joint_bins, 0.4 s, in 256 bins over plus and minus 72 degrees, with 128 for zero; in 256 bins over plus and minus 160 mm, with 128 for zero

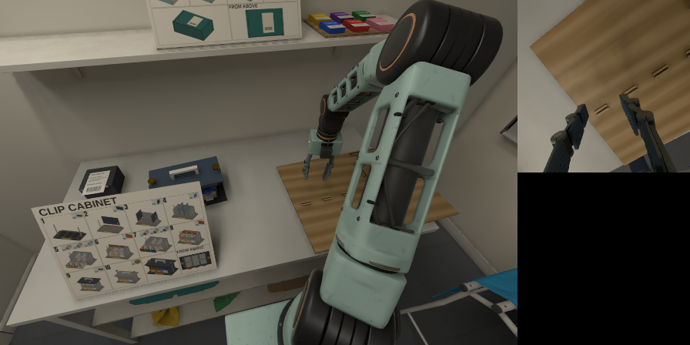R joints 37 38 18 100 -16 44 6, 495 -204 131, 0 0 -100, -29 -96 0, 58. Torso joints 424. Base. Head -12 47. Camera -2 118 740, 66 -14 -73, -21 -98 0

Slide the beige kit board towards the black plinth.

149 140 132 114 123 133 85 107 128 128 128 128 128 128
